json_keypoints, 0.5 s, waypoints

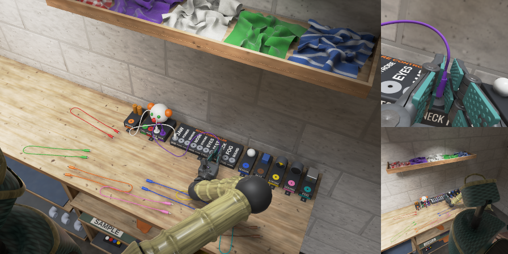R 893 -330 919, 99 -11 3, -11 -99 0, 12. Camera -117 -545 2249, 63 22 -75, 33 -95 0
{"arm": {"points": [773.8, -316.6, 915.1, 894.8, -314.5, 918.9, 891.2, -346.0, 918.7]}}

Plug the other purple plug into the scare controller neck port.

{"arm": {"points": [769.6, -316.9, 901.4, 890.0, -320.9, 901.6, 887.6, -340.7, 901.5]}}
